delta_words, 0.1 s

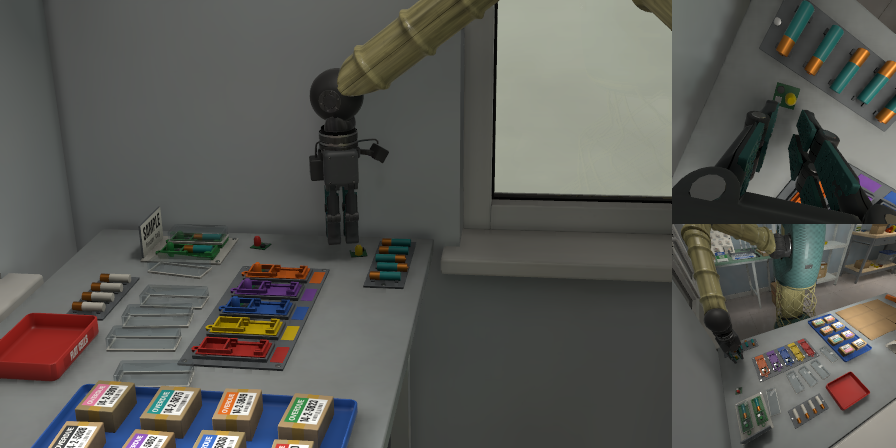R -13 607 1592, 0 100 0, 9 0 -100, 24. Base. Camera 655, -1 35 94, 100 4 0

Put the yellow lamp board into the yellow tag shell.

R right 1 down 2 tipaway 0 B500500500
